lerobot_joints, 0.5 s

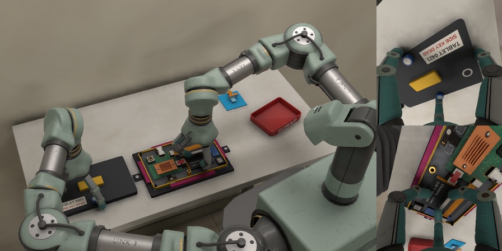R joints 106 6 -102 98 -104 93 -109, 432 49 27, 0 0 -100, 99 -16 0, 37, tips 0 -26 138, 23 13 133, -25 12 133. L joints 91 56 -86 92 -128 116 78, 514 368 14, 0 0 -100, 16 99 0, 142, tips 0 80 146, 72 -42 146, -72 -42 145. Torso joints 248. Base. Camera -311 568 1081, 58 -38 -72, -53 -85 1
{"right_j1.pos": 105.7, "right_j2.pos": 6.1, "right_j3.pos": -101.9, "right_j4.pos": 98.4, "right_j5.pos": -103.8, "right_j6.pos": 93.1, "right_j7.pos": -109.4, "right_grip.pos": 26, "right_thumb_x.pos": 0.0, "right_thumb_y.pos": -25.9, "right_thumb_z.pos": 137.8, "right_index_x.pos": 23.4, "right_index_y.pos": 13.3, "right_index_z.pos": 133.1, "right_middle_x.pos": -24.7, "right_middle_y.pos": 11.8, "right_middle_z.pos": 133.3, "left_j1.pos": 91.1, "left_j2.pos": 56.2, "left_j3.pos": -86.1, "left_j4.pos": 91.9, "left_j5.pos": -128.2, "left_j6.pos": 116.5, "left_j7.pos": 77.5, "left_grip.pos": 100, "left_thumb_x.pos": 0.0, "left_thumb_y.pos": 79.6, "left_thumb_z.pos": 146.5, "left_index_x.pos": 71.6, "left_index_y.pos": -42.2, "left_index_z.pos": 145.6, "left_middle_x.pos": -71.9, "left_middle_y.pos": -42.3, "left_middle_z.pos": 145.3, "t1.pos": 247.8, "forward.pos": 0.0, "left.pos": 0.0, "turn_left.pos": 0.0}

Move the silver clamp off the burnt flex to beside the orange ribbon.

{"right_j1.pos": 105.5, "right_j2.pos": 6.1, "right_j3.pos": -102.1, "right_j4.pos": 98.4, "right_j5.pos": -104.0, "right_j6.pos": 93.0, "right_j7.pos": -109.3, "right_grip.pos": 15, "right_thumb_x.pos": 0.0, "right_thumb_y.pos": -26.1, "right_thumb_z.pos": 137.0, "right_index_x.pos": 6.2, "right_index_y.pos": 10.1, "right_index_z.pos": 123.5, "right_middle_x.pos": -6.5, "right_middle_y.pos": 10.3, "right_middle_z.pos": 124.3, "left_j1.pos": 91.2, "left_j2.pos": 56.1, "left_j3.pos": -86.1, "left_j4.pos": 91.8, "left_j5.pos": -128.2, "left_j6.pos": 116.5, "left_j7.pos": 77.5, "left_grip.pos": 94, "left_thumb_x.pos": 0.0, "left_thumb_y.pos": 72.5, "left_thumb_z.pos": 148.5, "left_index_x.pos": 49.6, "left_index_y.pos": -34.3, "left_index_z.pos": 151.6, "left_middle_x.pos": -50.0, "left_middle_y.pos": -35.2, "left_middle_z.pos": 151.3, "t1.pos": 247.7, "forward.pos": 0.0, "left.pos": 0.0, "turn_left.pos": 0.0}
